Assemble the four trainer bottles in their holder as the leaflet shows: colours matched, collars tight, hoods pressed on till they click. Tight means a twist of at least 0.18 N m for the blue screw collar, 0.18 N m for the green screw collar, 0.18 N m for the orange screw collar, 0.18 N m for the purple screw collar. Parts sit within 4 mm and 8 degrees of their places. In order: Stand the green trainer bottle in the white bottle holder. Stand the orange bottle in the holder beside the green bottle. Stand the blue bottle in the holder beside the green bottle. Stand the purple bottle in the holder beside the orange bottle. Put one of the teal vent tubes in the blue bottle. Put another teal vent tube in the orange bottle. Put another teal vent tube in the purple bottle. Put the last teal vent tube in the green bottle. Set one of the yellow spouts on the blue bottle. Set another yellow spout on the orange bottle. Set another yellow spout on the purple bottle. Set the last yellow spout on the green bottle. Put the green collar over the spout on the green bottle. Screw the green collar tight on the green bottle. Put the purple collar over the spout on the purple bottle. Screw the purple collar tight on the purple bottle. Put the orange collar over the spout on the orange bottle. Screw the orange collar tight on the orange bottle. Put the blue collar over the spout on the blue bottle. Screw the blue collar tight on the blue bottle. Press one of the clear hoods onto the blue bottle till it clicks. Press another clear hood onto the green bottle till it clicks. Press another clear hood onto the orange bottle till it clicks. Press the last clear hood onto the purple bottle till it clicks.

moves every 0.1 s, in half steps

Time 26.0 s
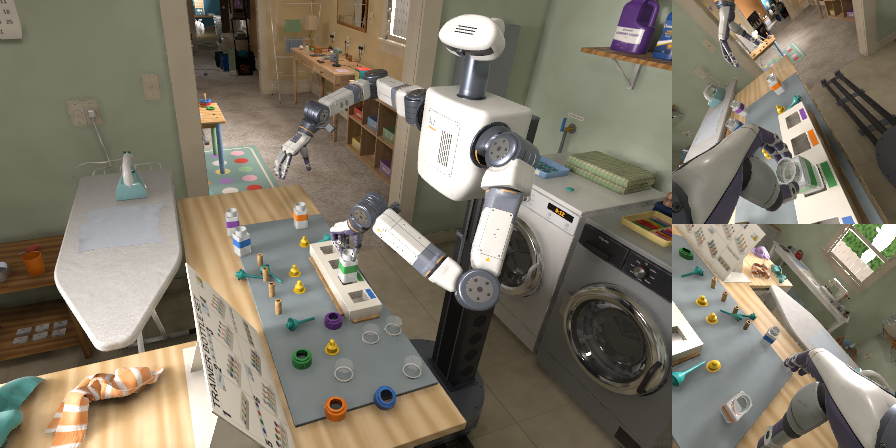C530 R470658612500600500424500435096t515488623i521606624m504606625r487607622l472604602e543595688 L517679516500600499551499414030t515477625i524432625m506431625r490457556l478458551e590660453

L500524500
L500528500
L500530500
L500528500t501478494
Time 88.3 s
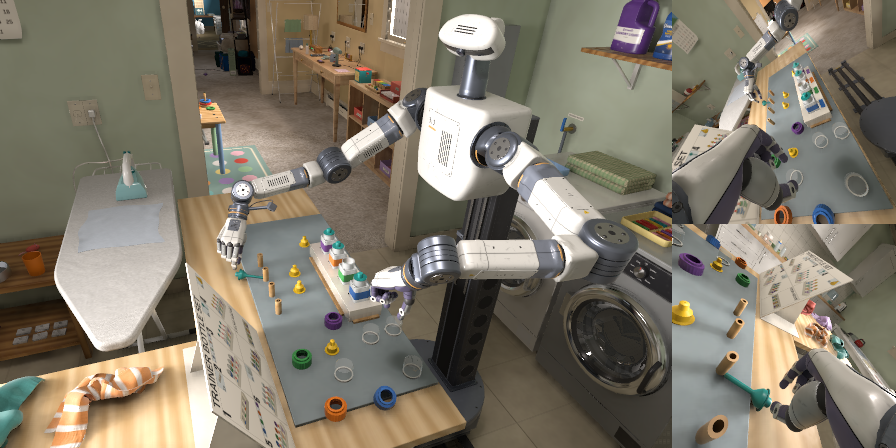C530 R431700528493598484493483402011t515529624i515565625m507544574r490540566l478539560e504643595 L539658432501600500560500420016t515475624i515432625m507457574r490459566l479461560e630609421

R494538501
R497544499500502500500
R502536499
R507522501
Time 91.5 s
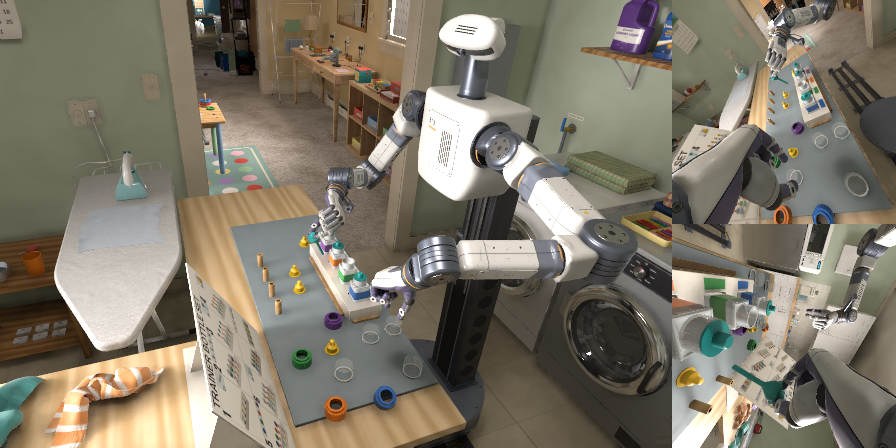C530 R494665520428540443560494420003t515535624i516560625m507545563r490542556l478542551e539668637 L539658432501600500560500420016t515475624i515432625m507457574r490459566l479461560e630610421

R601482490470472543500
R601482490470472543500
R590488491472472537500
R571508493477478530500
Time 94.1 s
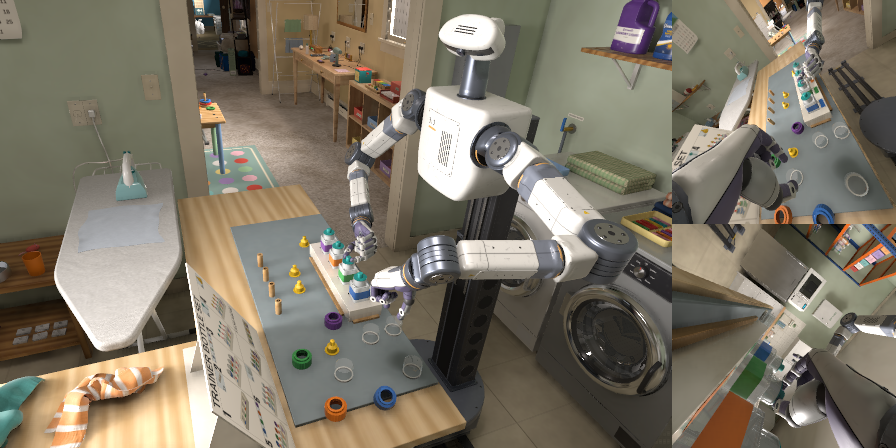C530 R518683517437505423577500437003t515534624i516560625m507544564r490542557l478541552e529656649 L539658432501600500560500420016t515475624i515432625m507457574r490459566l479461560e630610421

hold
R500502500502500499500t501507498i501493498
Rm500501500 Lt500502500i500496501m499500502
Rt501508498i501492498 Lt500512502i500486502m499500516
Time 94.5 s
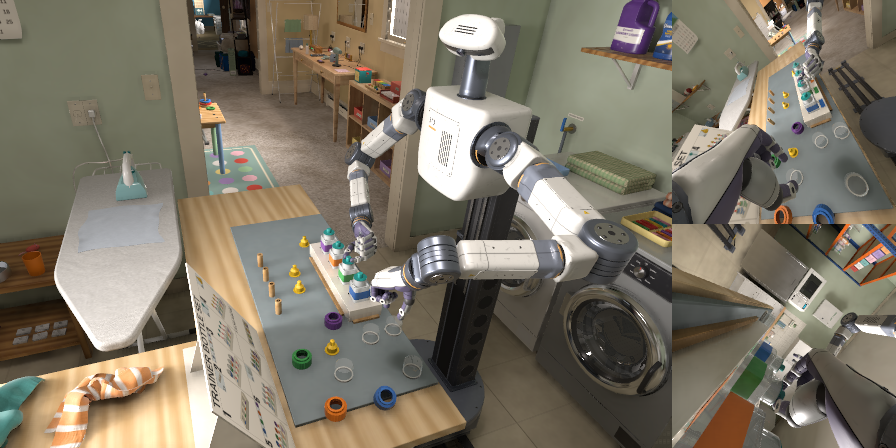C530 R518683517437506423577500437003t514534624i516560625m507544564r490542557l478541552e530656649 L539658432501600500560500420018t515476624i515429626m506457576r490459566l479461560e630610421

Rm500501499 Lt500526501i503476501m498482538
Lt501532499i506471499m498449546
Lt501525497i504479498m499445533
Li506488497m502459511
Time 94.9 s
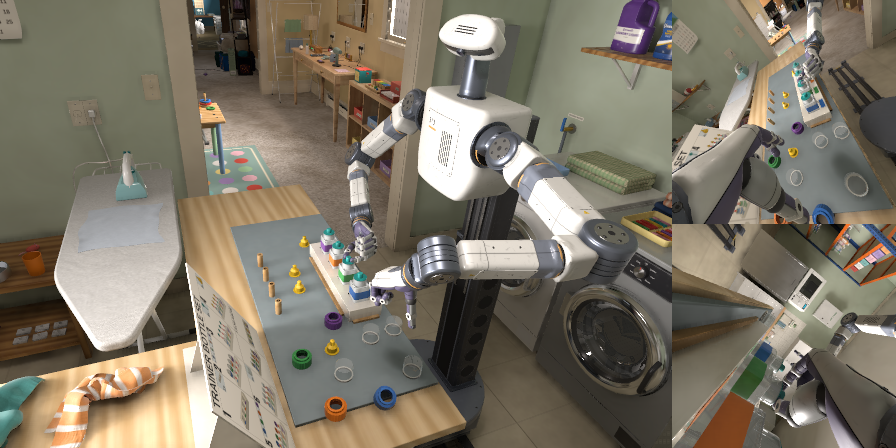C530 R518683517437506423577500437003t514534624i515560626m507545563r490542557l478541552e530656649 L539658432501600500560500420092t515509624i520398625m504407626r490459566l479461560e630610421

Lm502480500
hold
Rt501507498i501493498r500501499l500501500 Lt500497501i501503501m501503500
R500500500t500503499i500497499l500501500 L488506506498502501500t500489501i500516501m500512500
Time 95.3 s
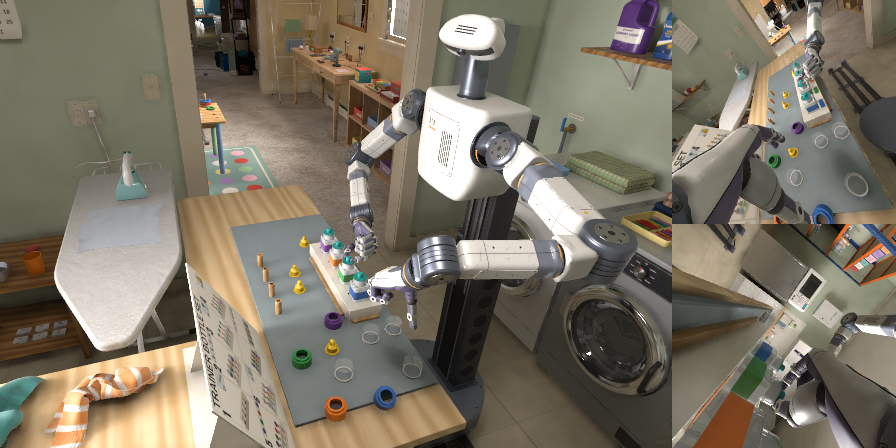C530 R518683517437506423577500437004t514534624i515560626m507545563r490543557l478541552e530656649 L539658432501600500560500420096t515510624i524397625m506398626r490459566l479461560e630610421

Rt500499500i500501500r500499500l500499500 L473514517
R500498500t500497500i500503500r500499500l500499500 L454538529500504500500t500488500i500512500m500511500
R500496500t500495500i499505500 L442562537502504499500t499489500i500512500m500512500
R508480516502500499500t500492500i499508500m500498503r500500503l501499502 L436578542500506500500t500488500i500513500m500512500
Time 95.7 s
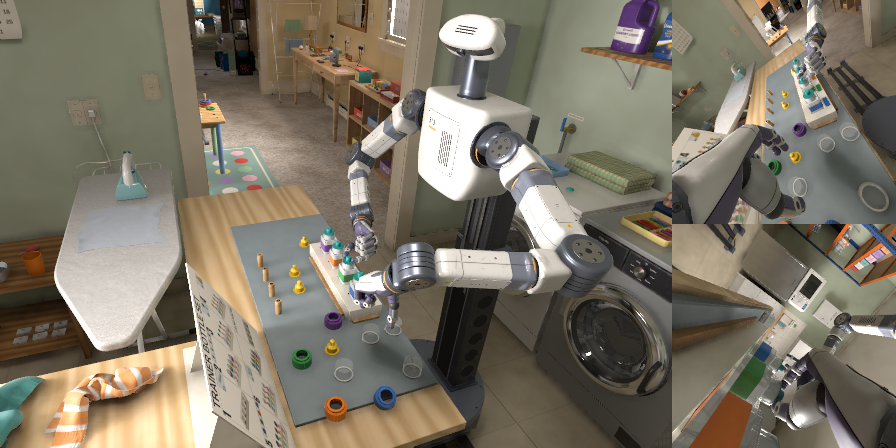C530 R518682517437506423577500437010t514530624i515564626m507545564r490542557l478541552e530656649 L529667438501600500558500419064t515494625i524417626m506414626r490459566l479461560e622619422

R516460539503502496500t501494500i500505500m500500504r500499504l501498503 L434580541500506500500t500487500i500511500m500512500
R502450569511506487500m499500505l501499505 L436578542498506501500t500489500i500505500m500505500
R479452590522510477500m500500503r500498504 L437578544499506503500t500497500i500503500m500506500
R457460599529514469500m500498505l500499503 L438578541499506503500t500497500e435548527
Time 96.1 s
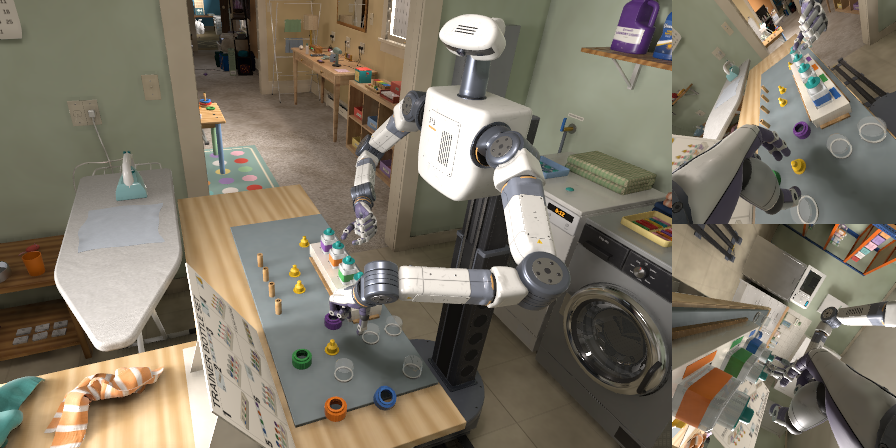C530 R517674532435522427574498433016t515525624i515569626m507544569r490540562l479539557e540653661 L516683447500600500554500416044t515484625i524425625m506424626r490459566l479461560e608633427

R445470598533516465500r500499503l500500502 L437580540500506500500t500500499m500501500
R440474597533516465500m500499503r500500502l500500502 L448572530t500494499i500503499m500502499r500500499l500500499
R437474596533516465500m500500502e479414554 L465564523500502500500t500499500i500501500r500501501
R435474597533518465500r500501501 L483540511t500494500i500503500m500504499r500500499l500500499
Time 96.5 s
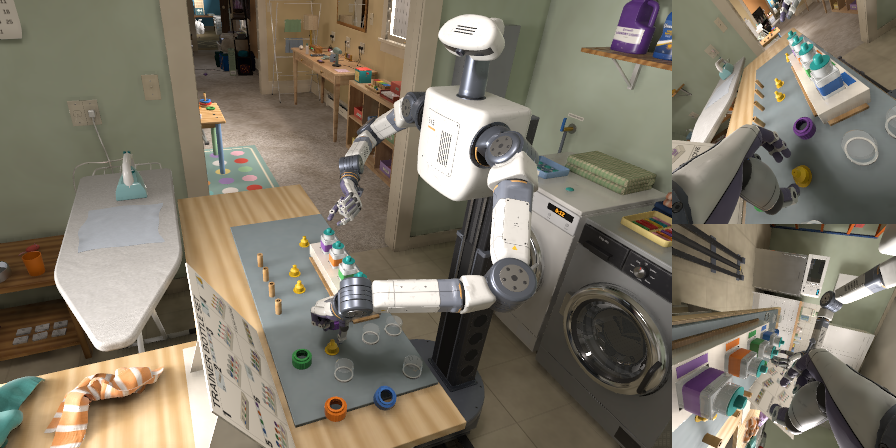C530 R505670553437553443566497425015t515525624i515569626m507542573r490539565l478539559e542640674 L507697453501600501552500415039t515481624i524427625m506426625r490460566l479461559e597640433

R436474599532518463500m499501501r500501501 L496518505t500500501i500498500m500500501r500500501l500500501
R435474597532516461500m499501501 L500502500t500501500i500498500l500500501
R434476598531516459500r500500501
R433476596528516458500 Lm500499500
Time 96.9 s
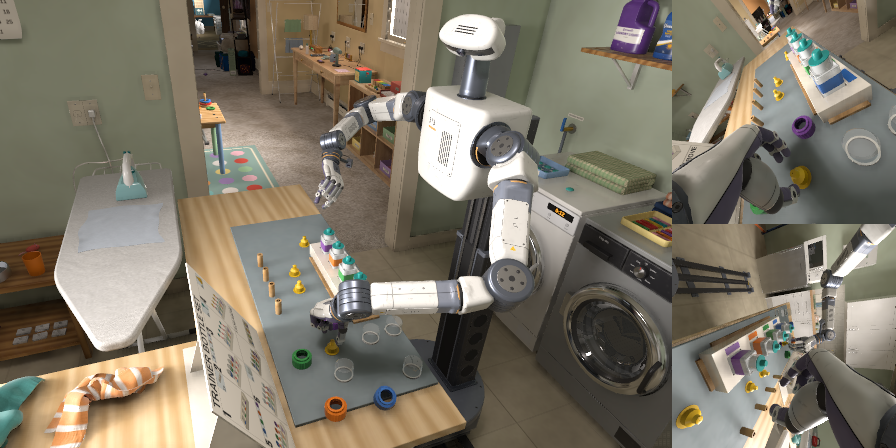C530 R493666573450579464556498417016t515525624i515569626m506543574r490540566l478539559e536619682 L506698453501600500552500415040t515481624i524426625m506426626r490460566l479461560e596641434

R434476598525518458500
R434476598525516458500
R434476598525516458500
R434478598524516456500
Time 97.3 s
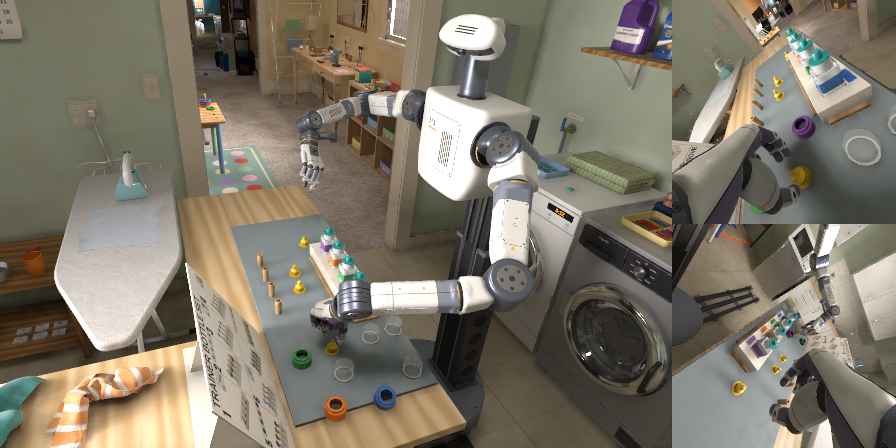C530 R481661594474595483546497411016t515525624i515569626m506543574r490540566l478539559e534612682 L507698453500600500552500415040t515481624i524426625m506426626r490460566l479461560e596641434

R433480596524516456500
R439484586523514461500
R449488572519512467500
R469494545514508479500
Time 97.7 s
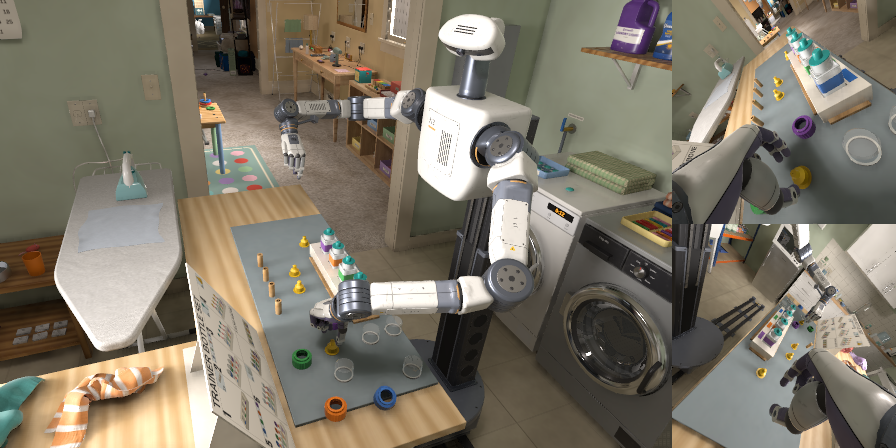C530 R471657611498600497536498407016t515525624i515569626m506543574r490540566l478539559e528616678 L506698453501600500552500415040t515481624i524426625m506426626r490460566l479461560e596641434

hold
hold
hold
R500502500
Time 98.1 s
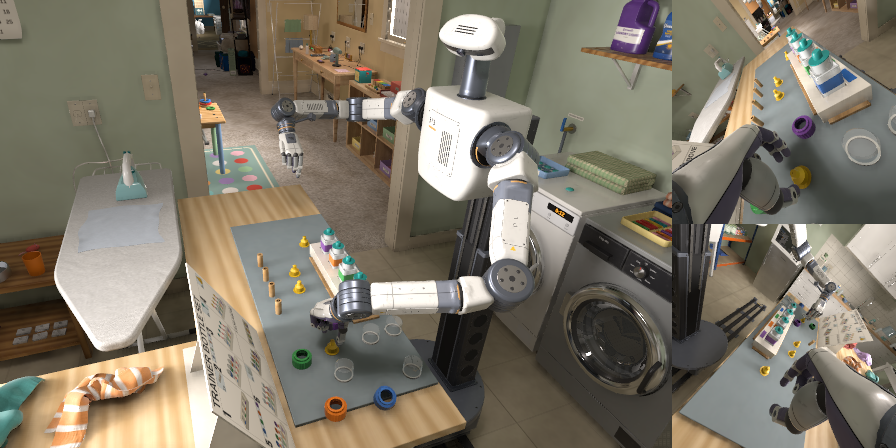C530 R470658612500600499536499407016t515525624i515569626m506543574r490540566l478539559e526617676 L506698453500600500552500415040t515481624i524426625m506426626r490460566l479461560e596641434

hold
hold
R498502501
R498502501
R498502501
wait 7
L500520500
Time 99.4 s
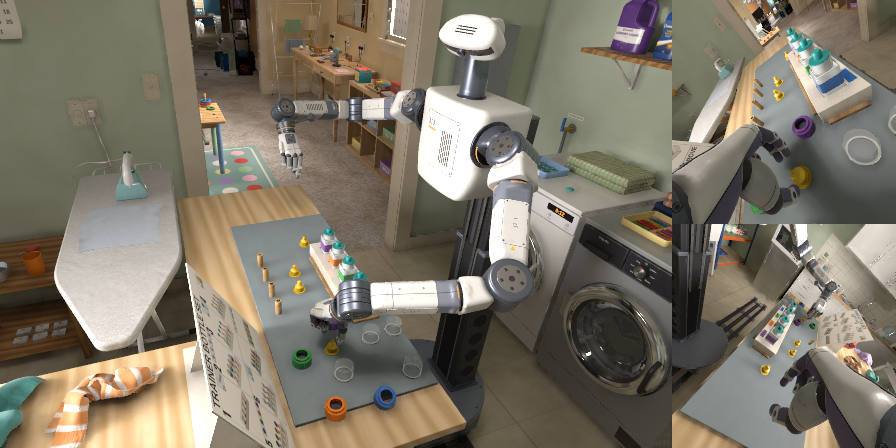C530 R470658613500600499536499407016t515525624i515569626m506543574r490540566l478539559e526618676 L506698453500600500552500415040t515481624i524426625m506426626r490460566l479461560e596641434

L499540498498502501500t500495500i500505500m500506499
L499550498
L500542500i500505500m500505500
L503526501t500496500i500505500m500504500
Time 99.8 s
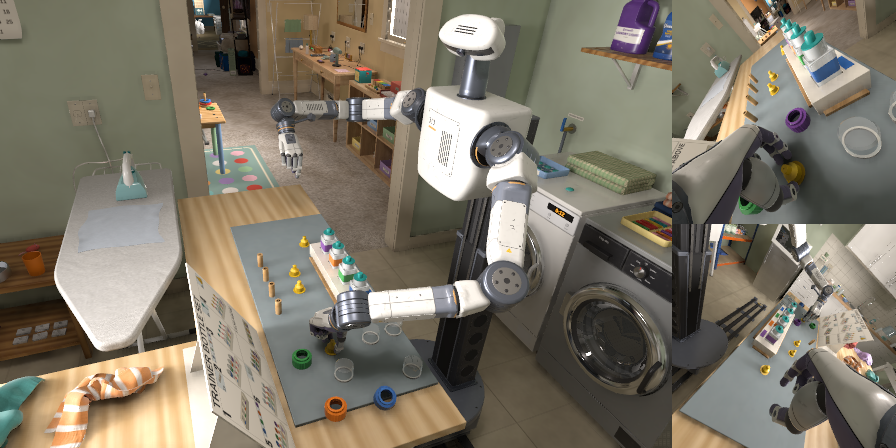C530 R470658613500600499536499407016t515525624i515569626m506543574r490540566l478539559e526618676 L506706453500600500552500414031t515476624i524431625m506431625r490460566l479461560e595644437

Li500504500m500504500
Lt500497500i500505500m500505500
L498500501t500496500i500505500m500504500
Li500505500m500505500
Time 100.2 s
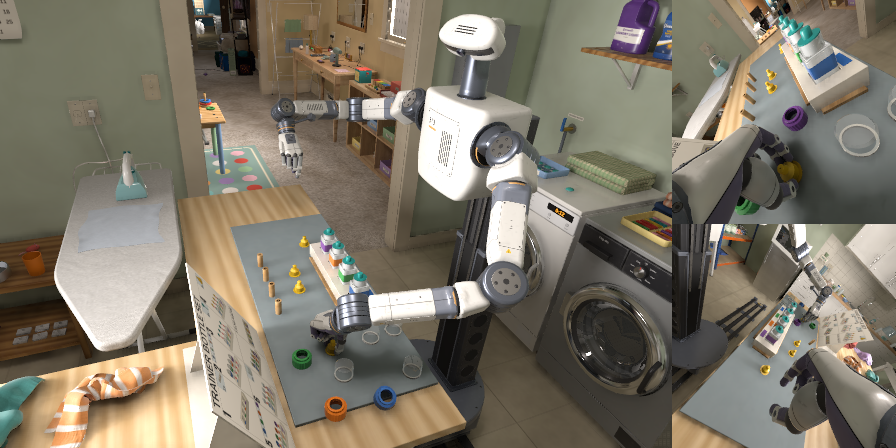C530 R470658613500600499536499407016t515525624i515569626m506543574r490540566l478539559e526618676 L507708453500600500552500414023t515474624i524436625m506436625r490460566l479461560e595645437

Lt500501500i500503500m500499500
Lt500495499i499502499m500502499r500500499l500500499
L504486507t501489497i499504498m500504498r500500497l500500497
L510460524t501487497m500506498l501500497
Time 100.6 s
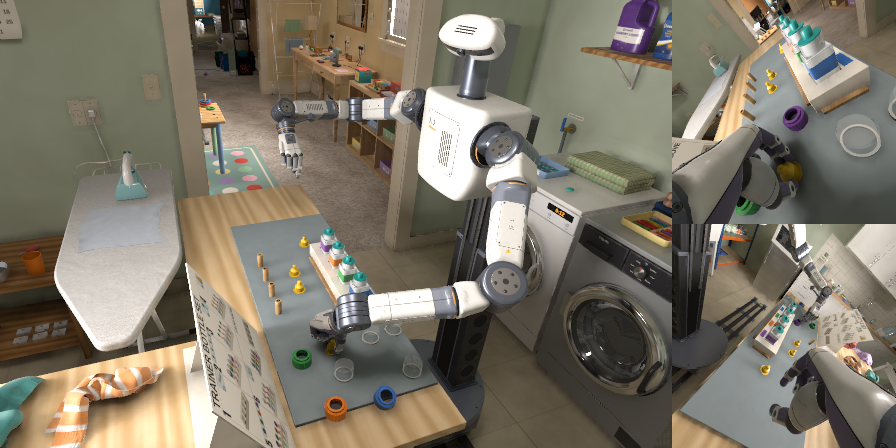C530 R470658613500600499536499407016t515525624i515569626m506543574r490540566l478539559e526618676 L507707454500600499552500414021t515473624i524438625m506437625r490460565l479461559e595645437

L520436546i499505499r500500497
L531426567t501488497i499506499m500506498r500500497l501499497
L536424583
L537426589t501487497i499507498m500507498r500500497l500500498
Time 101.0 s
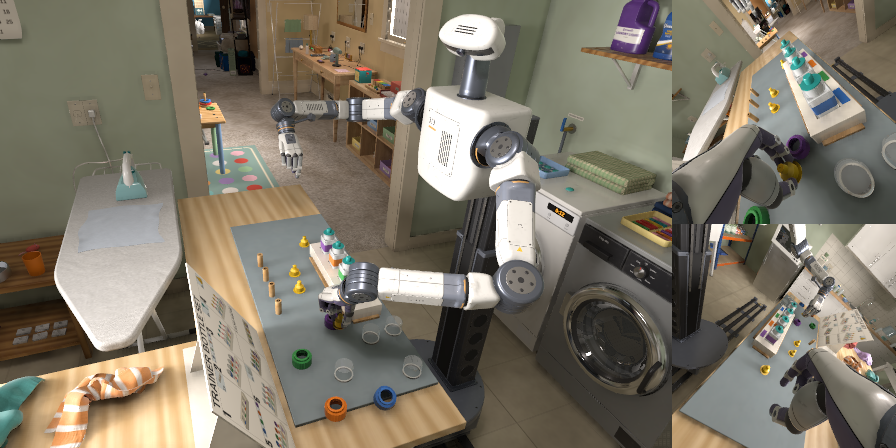C530 R470658613500600499536499407016t515525624i515569626m506543574r490540566l478539559e526618676 L512693466500600499552499414019t515472624i524438626m506437625r491460561l479460555e602641433

L536426590r500500497l500500498
L536426587m500507497l500500498
L536426587r499499497l500499498e499482489
L537426589502502499500
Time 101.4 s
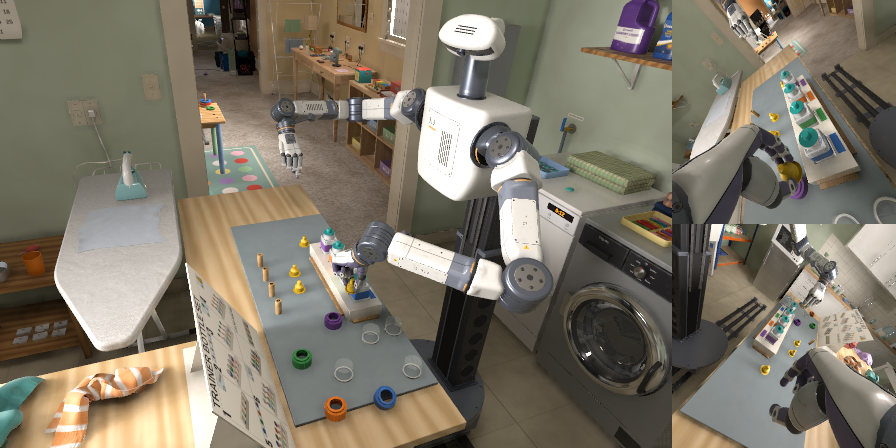C530 R470658613500600499536499407016t515525624i515569626m506543574r490540566l478539559e526618676 L519678483500600499552499414019t515472624i524438625m506437625r490459558l479460553e604638431

L534452577
L522498556t502486496r500499499l500499499
L512526532
L505522513
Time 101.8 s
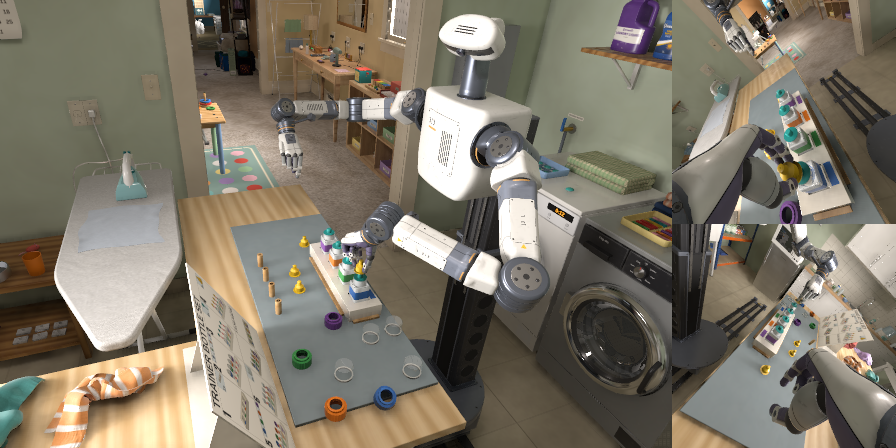C530 R470658613500600499536499407016t515525624i515569626m506543574r490540566l478539559e526618676 L525675496500600499551499414019t515472624i524438625m506437625r490458556l478459551e603639431

Lr500498499
hold
hold
L500502500503500501500
